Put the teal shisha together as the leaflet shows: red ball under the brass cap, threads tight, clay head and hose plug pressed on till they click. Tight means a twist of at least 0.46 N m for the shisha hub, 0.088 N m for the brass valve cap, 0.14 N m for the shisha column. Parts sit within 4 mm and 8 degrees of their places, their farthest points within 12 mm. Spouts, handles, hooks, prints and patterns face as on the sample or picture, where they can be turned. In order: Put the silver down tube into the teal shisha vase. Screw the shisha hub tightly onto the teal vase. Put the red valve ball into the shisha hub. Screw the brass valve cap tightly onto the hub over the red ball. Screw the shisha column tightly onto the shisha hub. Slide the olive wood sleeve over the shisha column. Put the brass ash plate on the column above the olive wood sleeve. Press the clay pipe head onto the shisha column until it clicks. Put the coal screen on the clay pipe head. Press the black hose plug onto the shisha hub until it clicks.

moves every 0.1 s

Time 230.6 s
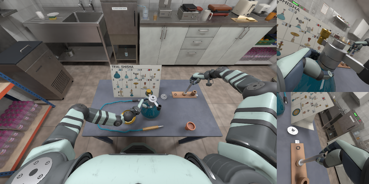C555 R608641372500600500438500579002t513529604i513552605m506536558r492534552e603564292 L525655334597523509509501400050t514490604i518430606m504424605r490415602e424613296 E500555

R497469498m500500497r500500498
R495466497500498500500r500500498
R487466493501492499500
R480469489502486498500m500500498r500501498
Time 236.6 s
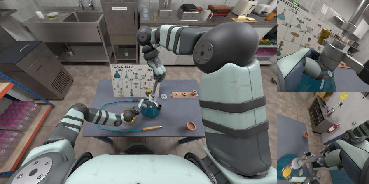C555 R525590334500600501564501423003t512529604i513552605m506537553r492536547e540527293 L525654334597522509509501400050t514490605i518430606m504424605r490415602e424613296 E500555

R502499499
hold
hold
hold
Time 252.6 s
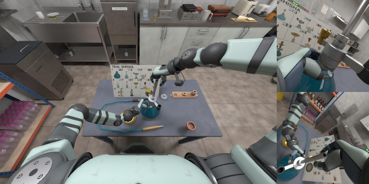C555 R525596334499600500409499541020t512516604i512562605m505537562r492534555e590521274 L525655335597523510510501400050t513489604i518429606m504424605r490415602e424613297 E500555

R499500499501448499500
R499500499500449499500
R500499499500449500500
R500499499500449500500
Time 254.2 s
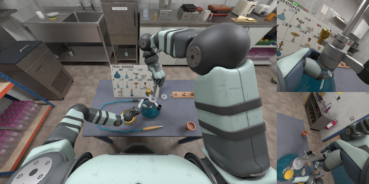C555 R526596334500600501556500417020t512516604i512562605m505537562r492534555e537527292 L525655334597522509509501400050t513489604i518429606m504424606r490415602e425613297 E500555

hold
Rt500501500i500499500
R500499499t500504500i500496500
hold
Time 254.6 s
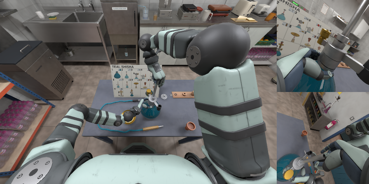C555 R526596334500600501556501417018t512518604i512561605m505537562r492534555e537527292 L525655334597522509509501400050t513489604i517430605m504425605r490415602e424613297 E500555

Rt500504500i500496500
Rt500503500i500496500
Rt500503500i500496500
Rt500503500i500496500
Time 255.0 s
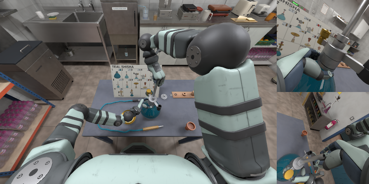C555 R526596334500600501556501417012t513522604i512556605m505537562r492534555e537527292 L525655334597522509509501400050t513489604i517430605m504425605r490415602e424613297 E500555

Rt500503500i500496500
Rt500503500i500496500
Rt500503500i501496500
R501500499500502500500t500503500i501495500
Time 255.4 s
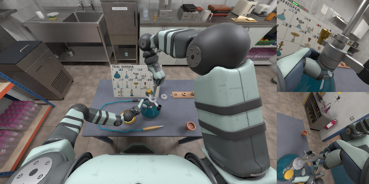C555 R526596334500600501556501417007t513525604i513552605m505537562r492534555e537527292 L525655334597522509509501400050t513489604i517430605m504425605r490415602e424613297 E500555

R501500499500511500500t500503500i500501500
R500500499500522500500t500503499i500496498
R501500499500535500500t501509497i501489496m500500498r500500498
R501500499501545500500t502514495i503483494m500500497
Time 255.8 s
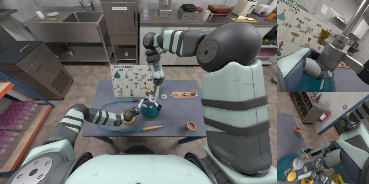C555 R526596334501600501526501404005t512527604i513551605m505537562r492534555e546528295 L525655334597522509509501400050t513490604i517430605m504425605r490415602e425613297 E500555

R501499499501549500500t502514495i503483494r500500498
R500499499500551500500m500500497r500500498
R500499499500550501500r500500498
R500499500501550501500t503514496m500500497r500500498
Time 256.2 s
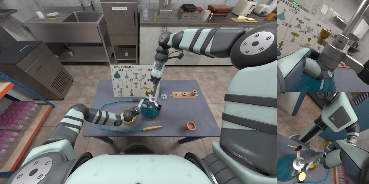C555 R526597334501600500453501412004t512527604i514550605m505537558r492534552e565527294 L525655334597522509509501400050t513490604i517430605m504425605r490415602e424613297 E500555

R500499500501550500500r500500498
R500499500500551500500
R501499500500551501500t503514495m500500498r500500498e539496476
R501499500501551500500
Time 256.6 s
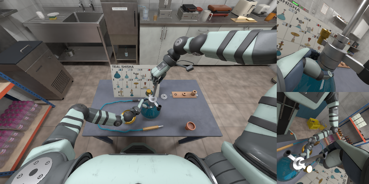C555 R526596334500600499405500469003t512528604i514551605m506537556r492534550e582524285 L525655334597522509509501400050t513490605i517430605m504425605r490415602e424613297 E500555

R501499501501550500500
R501500501501550500500m500501498r500501498e519493476
R501500500501551500500
R501499500501551500500
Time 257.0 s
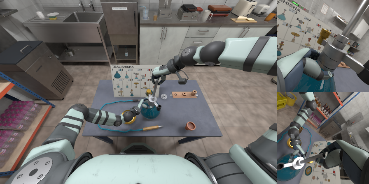C555 R525597334499600500410500544004t513528604i514551605m506538553r492535548e590521274 L525655334597522509509501400050t513490604i517430605m504425605r490415602e424613297 E500555

R501500500500551500500
R501500499500551499500r500501500
R502500499500551499500
R502500499501550500500
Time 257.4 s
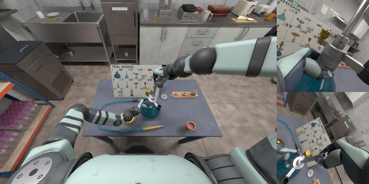C555 R525597334499600500466500594004t513528604i514551605m506538553r492536547e578511269 L525655335597522509509501400050t513490604i517430605m504425605r490415602e424613297 E500555

R502500499501551500500e439485500
R502500499500552500500
R502500499500552500500
R502500499500551500500t501509497i502489496
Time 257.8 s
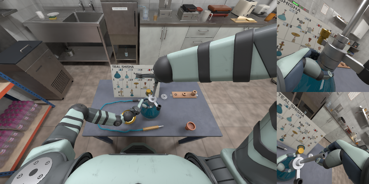C555 R525597334499600500541500591004t514527604i514550605m506538553r492536547e552507269 L525655335597522509509501400050t513490604i517430605m504425605r490415602e425613297 E500555

R503500499500551500500t500505499i500493498
R503499499500549500500i500494498e461519521
R502500499500540500500
R502500499500529500500t501508498
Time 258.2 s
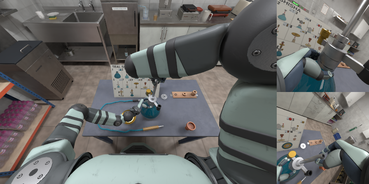C555 R525597334499600501590500544006t513525604i513549605m506538553r492536547e535514276 L525655335597522510510501400050t513490604i517430605m504425605r490415602e425613297 E500555

R502500498500515500500
R502500498501505500500t502510497i501494498
Ri501493498
hold
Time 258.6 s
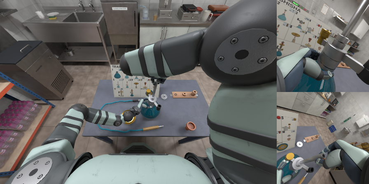C555 R525597334499600501595500531005t513526604i513550605m506538553r492536547e532516277 L525655335597522510510501400050t513490604i517430605m504425605r490415602e425613297 E500555

Rt501508498i501494498
Rt500503499i500498499
Rt500499500i500501500
hold
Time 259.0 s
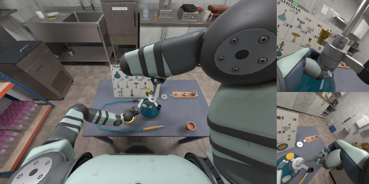C555 R525597334500600501595500531007t513525604i513550605m506538553r492536547e532516277 L525655335597522510510501400050t513490604i517430605m504425605r490415602e425613297 E500555

Rt500499500i500501500
Rt500499500i500501500
Rt500497500i500503500
Rt500493500i500508500m500499502r500499502
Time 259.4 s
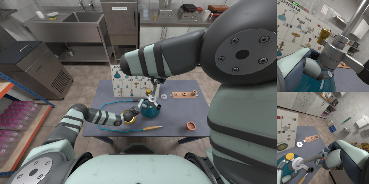C555 R525597334500600501595500531009t513523604i513552605m506538553r492536547e532515277 L525655335597522510510501400050t513490604i517430605m504425605r490415602e425613297 E500555

Rt499493500i499510500m500498504r500499504
Rt499496500m500498506r500499504
Rm500499506r500499505
Rm500501505r500499504
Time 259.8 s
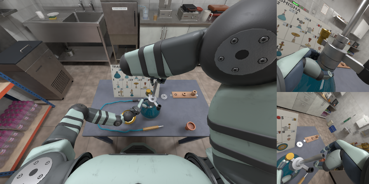C555 R525597334500600501595500531019t513517604i512562605m506536559r492534552e532516277 L525655335597522510510501400050t513490604i517430605m504425605r490415602e424613297 E500555

Rr500499503
Rr500500502
R501500499500498500500
R501500499500489500500
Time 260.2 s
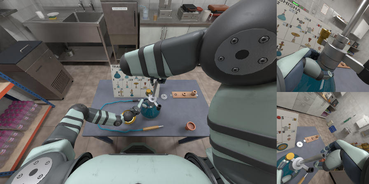C555 R525597334500600501595500532020t513517604i512562605m506537562r492534555e532515277 L525655335597522510510501400050t513490604i517430605m504425605r490415602e425613297 E500555

R501499499500478500500
R502499499500464500500 Li501515498m499508499r499506501
R502499499499452500500
R502500499499448500500
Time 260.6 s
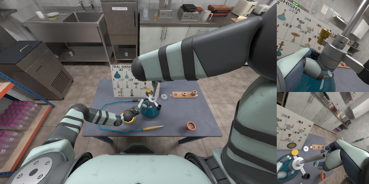C555 R525597334500600500567500575020t513517604i512562605m506537562r492534555e543509272 L525655335597522510510501400050t513490604i517430605m504425605r490415602e425613297 E500555

R501500499500447501500
R500500499500446501500e565501496
R500499498500446500500
R501500499500447500500
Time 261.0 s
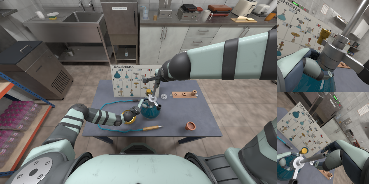C555 R525597334499600500493500600020t513517604i512562605m506537562r492534555e569509269 L525655335597522510510501400050t513490604i517430605m504425605r490415602e424613297 E500555

R501500499500447500500
R501500500500447500500
R500499499501446500500
R499499499501446500500
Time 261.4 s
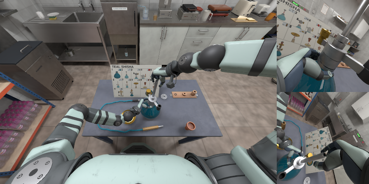C555 R525597334499600500423500564020t513517604i512562605m506537562r492534555e589519272 L525655335597523510510501400050t513490604i517430605m504425605r490415602e424613297 E500555

R499499500500446500500
R500500500500446500500
R500500499500446500500
R499500498500447500500
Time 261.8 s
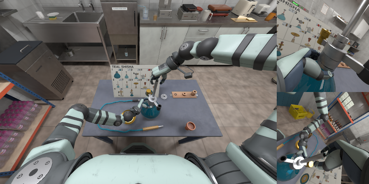C555 R525597334500600500401500488020t513517604i512562605m506537562r492534555e586524282 L525655335597523510510501400050t513490604i517430605m504425605r490415602e424613297 E500555

R499499498500447500500
R499499498500447500500
R500500498500447499500
R500500498500447499500
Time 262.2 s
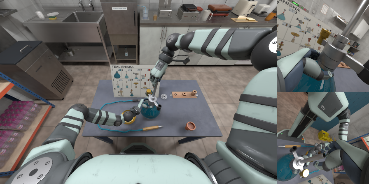C555 R525597334500600501440501420020t513517604i512562605m506537562r492534555e568526292 L525654334597523510510501400050t513490605i517430605m504425605r490415602e424613296 E500555

R500499498500447500500
R500499498500447500500
R500500498500447499500e450501499
R500500498500447499500
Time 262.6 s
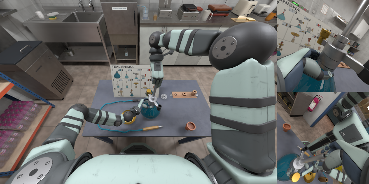C555 R526597334501600501517501401020t513517604i512562605m506537562r492534555e547527294 L525654334597522510510501400050t513490605i517430605m504425605r490415602e424613296 E500555

R500499498500449500500
R500499499500463500500
R500499498500483500500
hold
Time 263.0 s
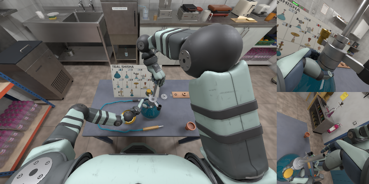C555 R526596334501600501565500424020t513517604i512562605m506537562r492534555e532527290 L525654334597522509509501400050t513490605i517430605m504425605r490415602e425613297 E500555

hold
R501500499
hold
Rt500502500i500499500
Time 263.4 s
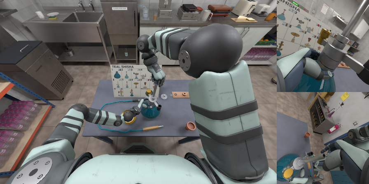C555 R525596334501600501565500424020t513517604i512562605m506537562r492534555e532527290 L525655334597522509509501400050t513490605i517430605m504425605r490415602e424613297 E500555

Rt500505500i500496500
R501500499t500505500
Rt500504500i500496500e505504506
Rt500504500i500495500
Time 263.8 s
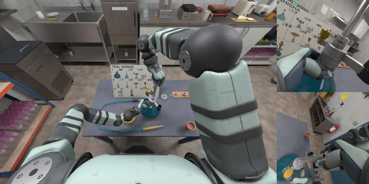C555 R526597334501600501565500424013t513521604i512558605m506537562r492534555e533527291 L525655334597522509509501400050t513490605i517430605m504425605r490415602e425613297 E500555

Rt500504500
Rt500504500i501495500
Rt500504500i501495500
R500499499499502500500t500504500
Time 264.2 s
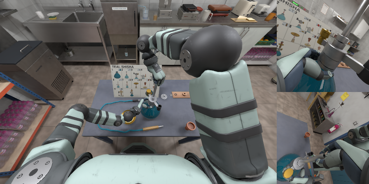C555 R526597334501600501565501424006t513526605i513553605m506537562r492534555e533527291 L525655334597522509509501400050t513490605i517430605m504425605r490415602e424613297 E500555

R500499499499510500500t500499500i500497500
R501500499500521500500t500505498i500494498r500500499
R501500499501535500500t500511496i501489496m500500497r500500497
R501500499501546500500t501512496i502488495
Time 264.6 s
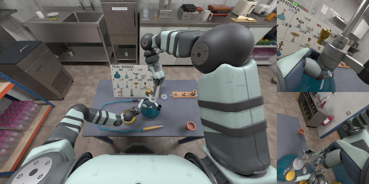C555 R526597334501600501538500407004t512527604i513551605m506537561r492534554e542528294 L525655334597522509509501400050t513490605i517430605m504425605r490415602e424613297 E500555

R500500499500550500500t501506499i501493498
R500499499500551500500m500500497r500500498
R500499499500551500500r500500498
R499500499500551500500m500500497r500500498
